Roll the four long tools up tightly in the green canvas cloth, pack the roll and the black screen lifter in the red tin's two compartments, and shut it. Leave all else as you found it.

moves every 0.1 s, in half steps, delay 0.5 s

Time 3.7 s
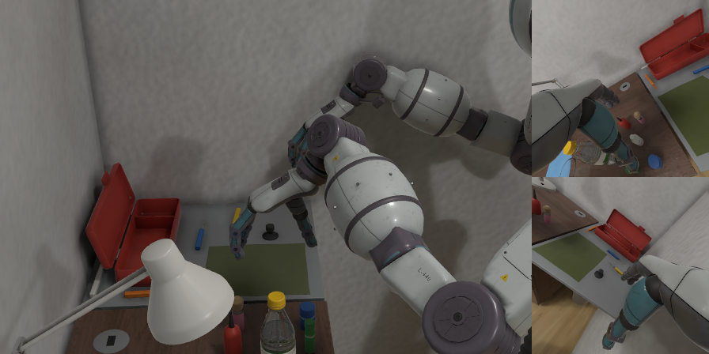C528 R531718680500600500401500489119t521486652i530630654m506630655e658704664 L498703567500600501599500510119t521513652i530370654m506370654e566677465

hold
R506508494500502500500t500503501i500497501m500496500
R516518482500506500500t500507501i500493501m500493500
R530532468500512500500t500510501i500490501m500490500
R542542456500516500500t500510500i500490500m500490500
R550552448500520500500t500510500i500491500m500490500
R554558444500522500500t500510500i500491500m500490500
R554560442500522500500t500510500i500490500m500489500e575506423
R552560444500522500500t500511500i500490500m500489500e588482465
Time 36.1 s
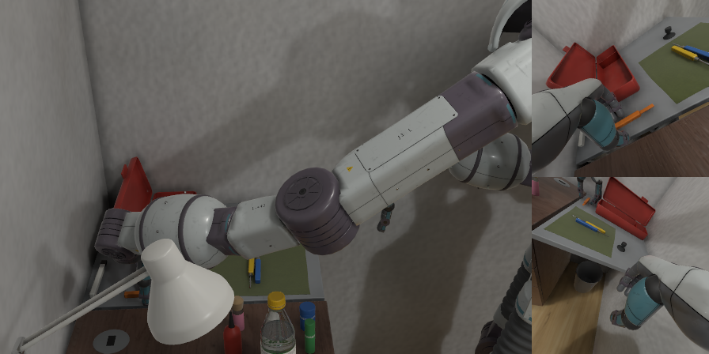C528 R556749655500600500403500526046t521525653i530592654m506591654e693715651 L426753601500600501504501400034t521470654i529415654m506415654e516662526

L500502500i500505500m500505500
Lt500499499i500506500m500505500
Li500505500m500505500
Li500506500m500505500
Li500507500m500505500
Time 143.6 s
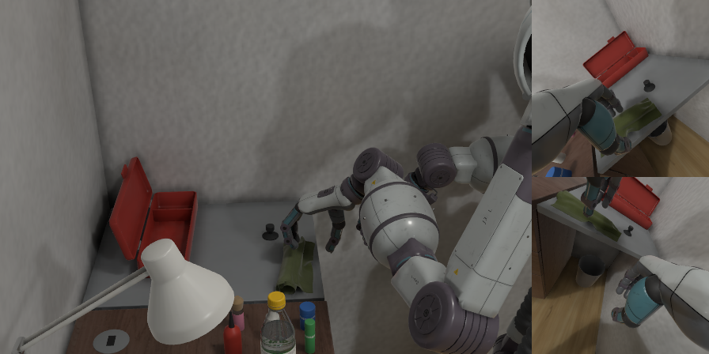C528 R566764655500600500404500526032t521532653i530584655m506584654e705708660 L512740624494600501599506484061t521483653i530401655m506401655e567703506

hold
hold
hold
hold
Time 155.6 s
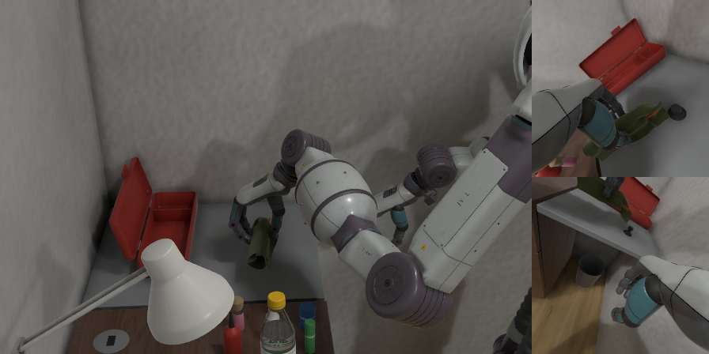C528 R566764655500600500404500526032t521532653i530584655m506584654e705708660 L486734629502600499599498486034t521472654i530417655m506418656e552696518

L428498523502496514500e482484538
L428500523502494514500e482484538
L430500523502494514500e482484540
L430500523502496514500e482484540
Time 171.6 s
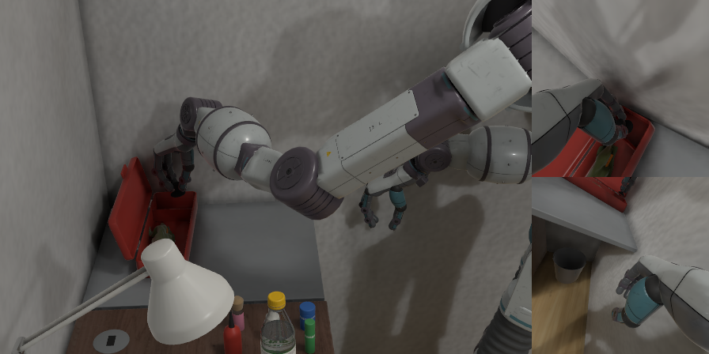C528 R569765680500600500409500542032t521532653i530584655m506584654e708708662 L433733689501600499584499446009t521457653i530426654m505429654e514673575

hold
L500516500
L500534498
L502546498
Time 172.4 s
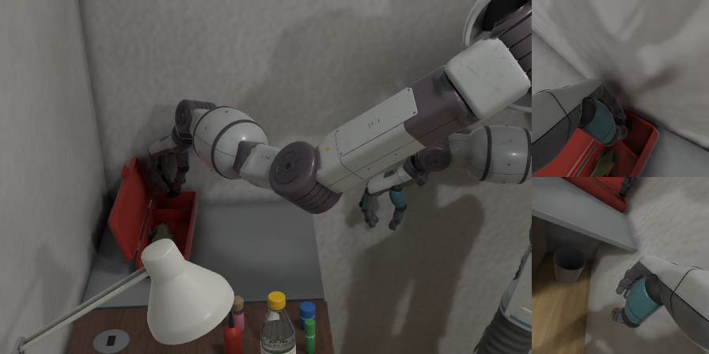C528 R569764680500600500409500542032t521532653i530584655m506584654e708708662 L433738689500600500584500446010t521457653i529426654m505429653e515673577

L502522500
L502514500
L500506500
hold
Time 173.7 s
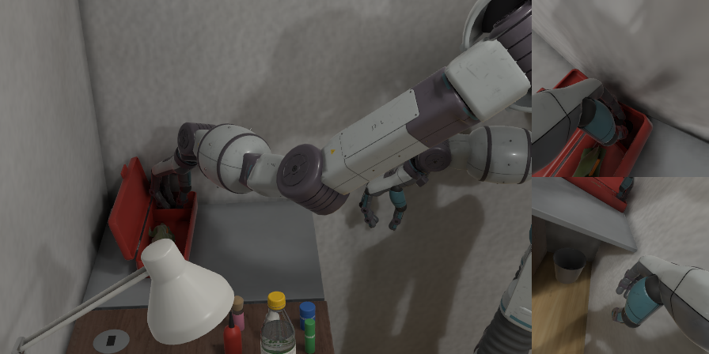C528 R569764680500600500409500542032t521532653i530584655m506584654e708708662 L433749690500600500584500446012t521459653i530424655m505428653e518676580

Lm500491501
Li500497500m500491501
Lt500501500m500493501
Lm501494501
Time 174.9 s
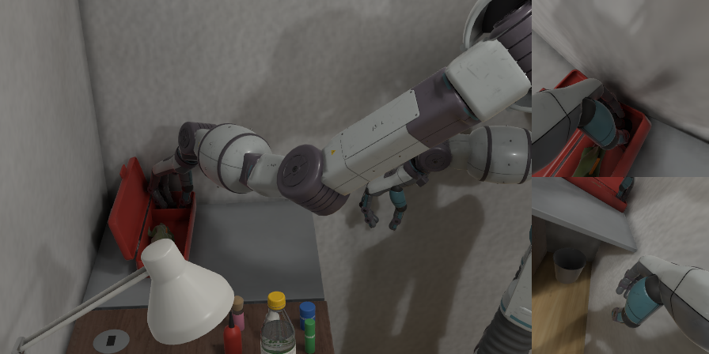C528 R569764680500600500409500542032t521532653i530584655m506584654e708708662 L433748690500600500584500446029t522466653i530417655m507416655e518676579

L502440460506492516500
L507446434512488526500
L509442416516482534500
L511442406518480538500
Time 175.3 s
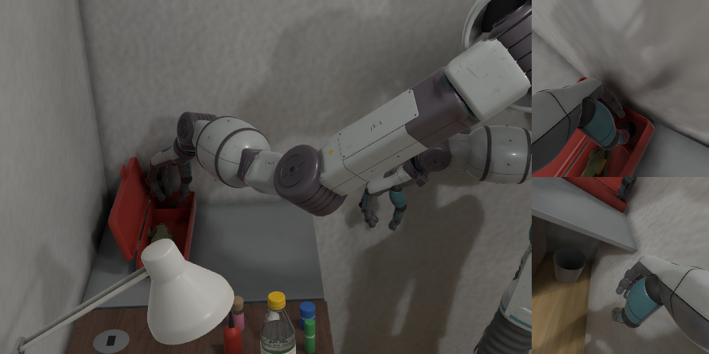C528 R569764680500600500409500542032t521532653i530584655m506584654e708708662 L433738689499600500585501447030t522466653i530417655m506415655e515674576

L511442408518480540500
L509448414516482538500
L509454424514484534500e539526424
L504466440512486528500e530518444
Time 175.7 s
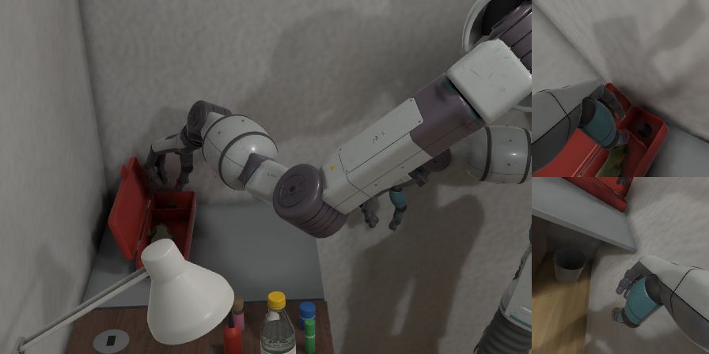C528 R569764680500600500409500542032t521532653i530584655m506584654e708708662 L433723674477597509587525458028t522466653i530417655m506418654e517681556

L502476460508490520500e522514466
L500490480
L500498494500498504500
hold
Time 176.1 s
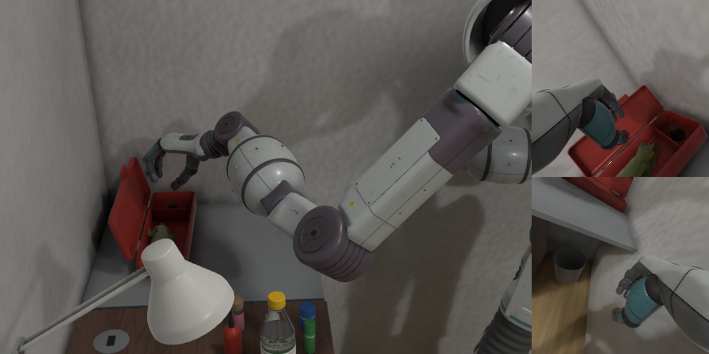C528 R569764680500600500409500542032t521532653i530584655m506584654e708708662 L434713658453587515583549472028t521466653i530417655m506418654e526688535

hold
L478504500
L454508500
L430512501
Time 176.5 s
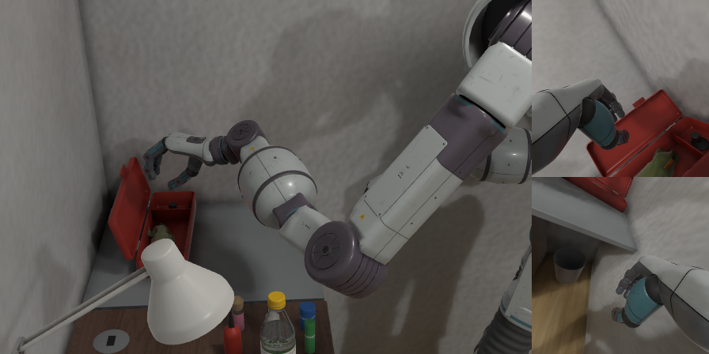C528 R569764680500600500409500542032t521532653i530584655m506584654e708708662 L434709653445582516579557478028t521466653i530417655m506418654e529690531

L416516499
L410516499e468474530
L416518499
L442526500
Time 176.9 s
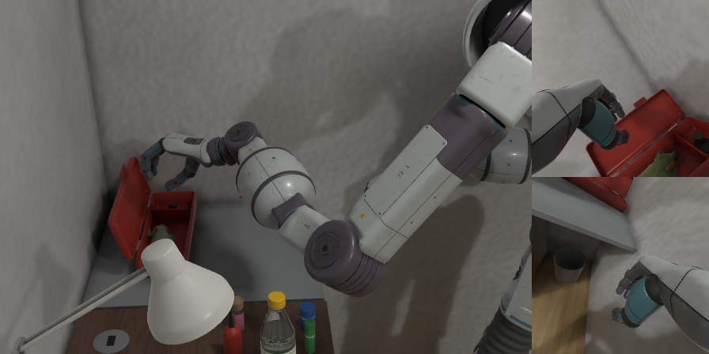C528 R569764680500600500409500542032t521532653i530584655m506584654e708708662 L429710653445582515579558478028t522466653i530417655m506418654e527689532

L474540500
L508538498
L532524498
L554508500
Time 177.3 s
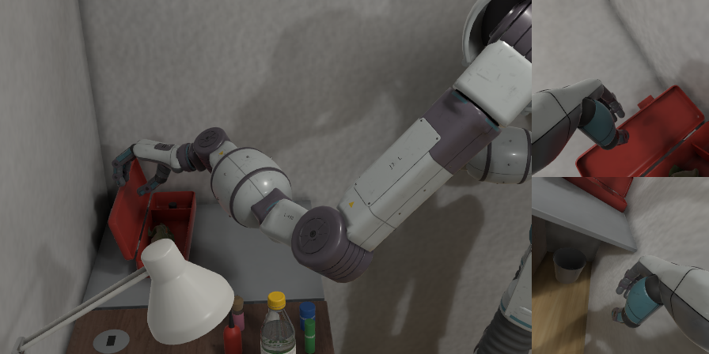C528 R569764680500600500409500542032t521532653i530584655m506584654e707708662 L409714653445582515579557478028t522466653i530417655m506418654e521685539

L566496501i500502500e520516472
L570494501
L570500499
L570510501
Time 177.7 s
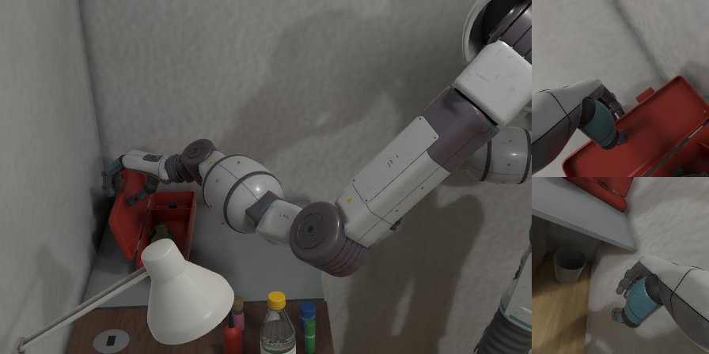C528 R569764680500600500409500542032t521532653i530584655m506584654e708708662 L412721653445582515579557478029t522466653i530416655m506418654e524687540

L566518501
L562530502e528520484
L558538500
L552544500
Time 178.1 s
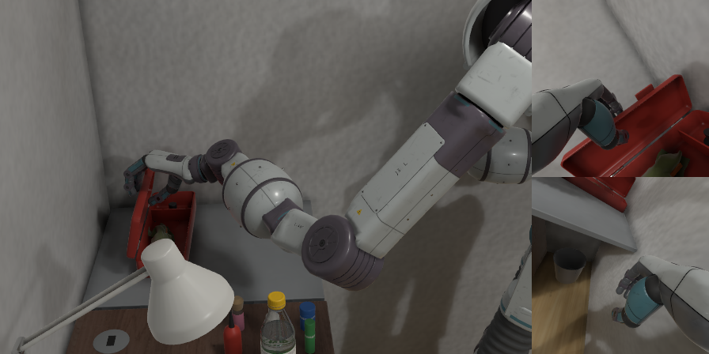C528 R569764680500600500409500542032t521532653i530584655m506584654e708708662 L427720652445582516579558478028t522466653i530418655m506418654e529691535

L544546500
L534546500
L524542500
L516536500e512506500
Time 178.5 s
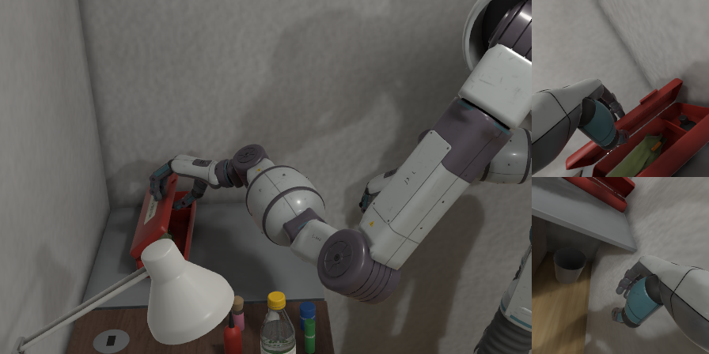C528 R569764680500600500409500542032t521532653i530584655m506584654e708708662 L439726652445582515579557478028t522466653i530418655m506418654e536696531

L512530500
L508518500
hold
hold
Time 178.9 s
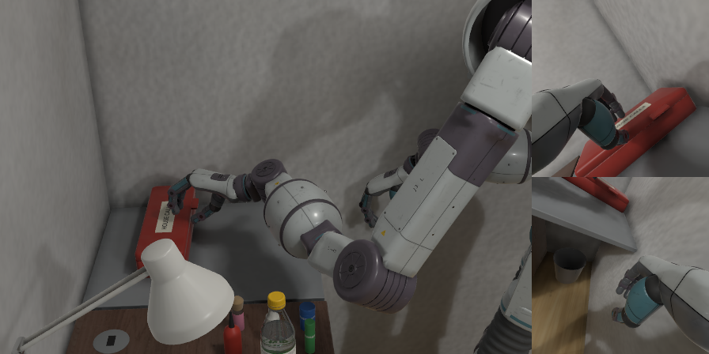C528 R569764680500600500409500542032t521532653i530584655m506584654e708708662 L447735652445582515579558478028t521466653i530418655m506418654e542700531

hold
L506480500t500502500i500498500m500499500
L516460500t500505500i500494500m500495500
L530444500t500508500i500491500m500492500
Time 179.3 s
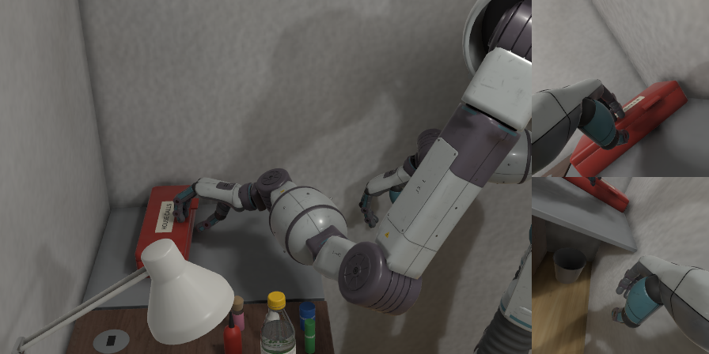C528 R569764680500600500409500542032t521532653i530584655m506584654e708708662 L449739652444582515579558478028t521466653i530418655m506417655e544701531

L548446500t500510500i500490500m500490500e502498482
L570448501t500511500i500489500m500490500e510502480
L588454501t500511500i500489500m500490500e524510482
L598456501t500510500i500491500m500492500e532514486
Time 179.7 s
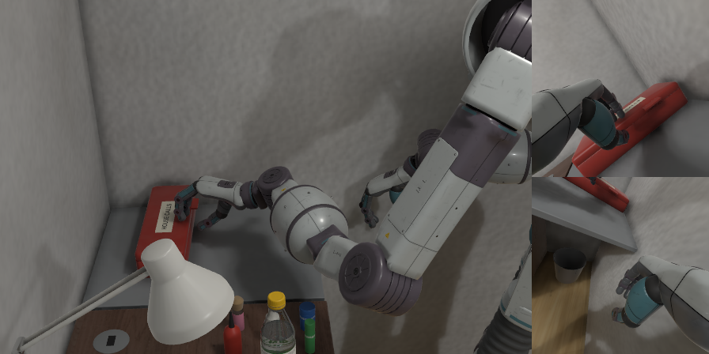C528 R569764680500600500409500542032t521532653i530584655m506584654e708708662 L451734652445582515579558478035t521470653i530414655m506413655e544701530

L600456501t500506500m500495500e532516490
L596458501e530516494
L586464501
L564470501
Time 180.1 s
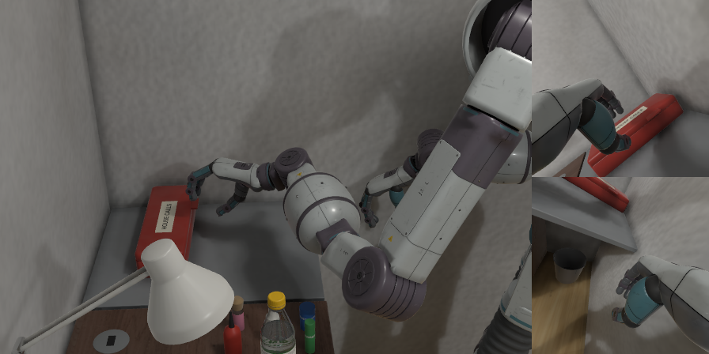C528 R569764680500600500409500542032t521532653i530584655m506584654e708708662 L467723652445582516579558478062t521483653i530400655m505400655e547702526

L544480500
L524492500
hold
hold
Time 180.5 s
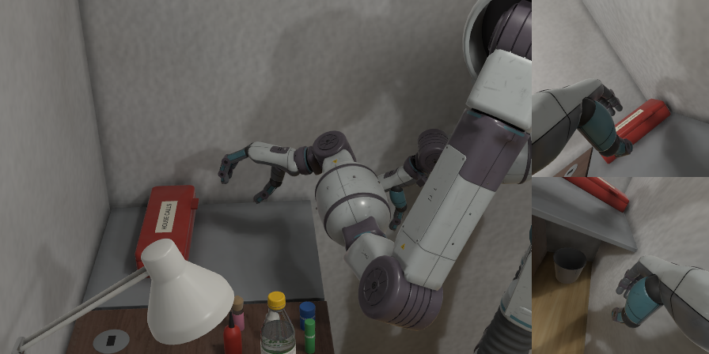C528 R569764680500600500409500542032t521532653i530584655m506584654e708708662 L485715652445582516579558478070t521487653i530397655m505397655e553705524

hold
hold
hold
hold
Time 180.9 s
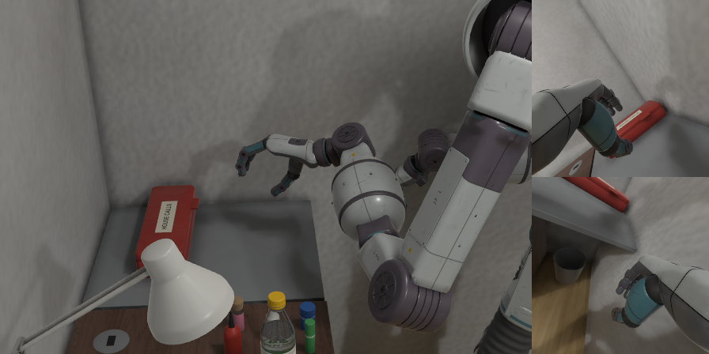C528 R569764680500600500409500542032t521532653i530584655m506584654e708708662 L491712652445582515579557478070t521487653i530397655m505397655e556706524

hold
hold
hold
hold
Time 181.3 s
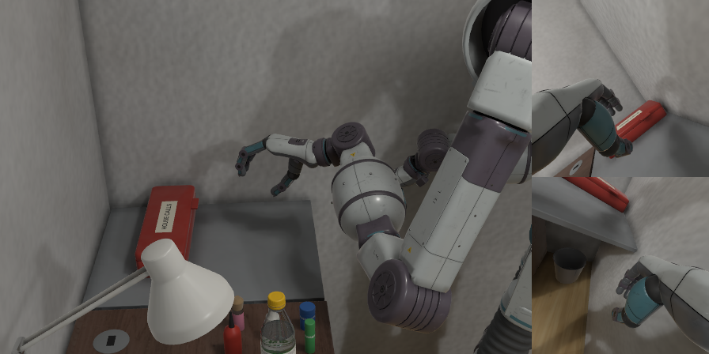C528 R569764680500600500409500542032t521532653i530584655m506584654e708708662 L491712652445582515579557478070t521487653i530397655m505397655e556706524

hold
hold
hold
hold
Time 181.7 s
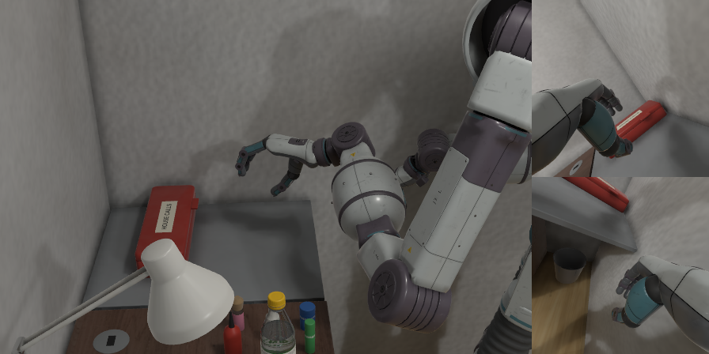C528 R569764680500600500409500542032t521532653i530584655m506584654e708708662 L491712652445582515579557478070t521487653i530397655m505397655e556706524

done
